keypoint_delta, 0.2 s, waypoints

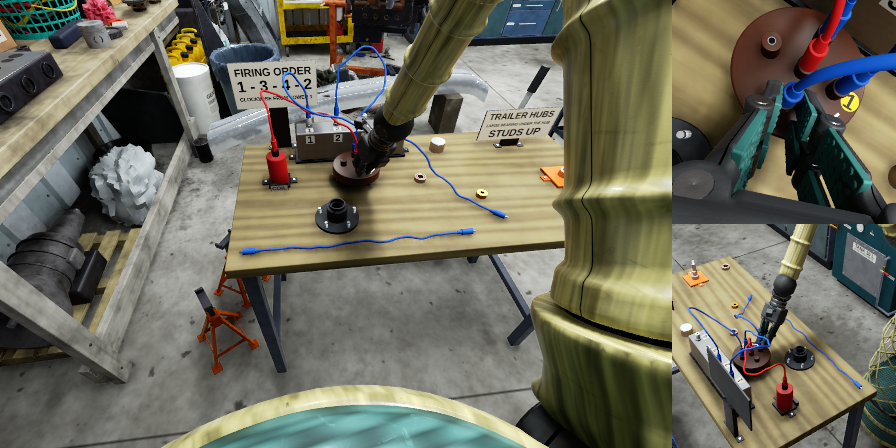R 76 525 738, -21 84 50, 92 0 39, 15. Base. Camera 619, 0 72 69, 100 0 0

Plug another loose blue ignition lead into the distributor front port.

R500497499488499497512499507 B500500500
